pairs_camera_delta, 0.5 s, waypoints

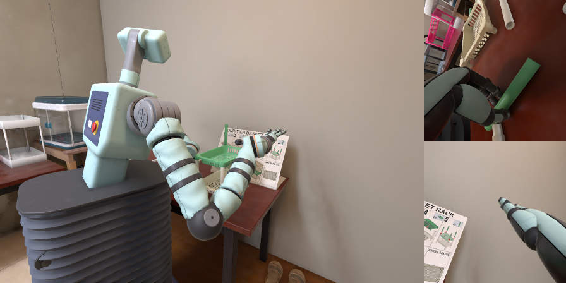R 238 25 850, 26 47 85, 68 -71 18, 25, tips 47 87 62, 22 120 82, 4 129 86. L -218 213 1143, -8 100 -1, 97 7 -22, 14, tips 13 -24 105, 20 -51 107, 5 -51 106. Base. Camera 1109, 2 -97 -24

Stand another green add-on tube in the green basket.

R: position x=+0 y=+0 z=+0 grip=+1 thumb thumb_x=+0 thumb_y=-1 thumb_z=+0 index index_x=+0 index_y=+0 index_z=+0 middle middle_x=+0 middle_y=+1 middle_z=-1 | L: position x=+1 y=-28 z=-7 rotation rx=-0.1 ry=+0.1 rz=-0.1 grip=-14 thumb thumb_x=+2 thumb_y=-13 thumb_z=-3 index index_x=-1 index_y=+6 index_z=-3 middle middle_x=+0 middle_y=+5 middle_z=-3 | base forward=+0 left=+0 turn_left=+0.0
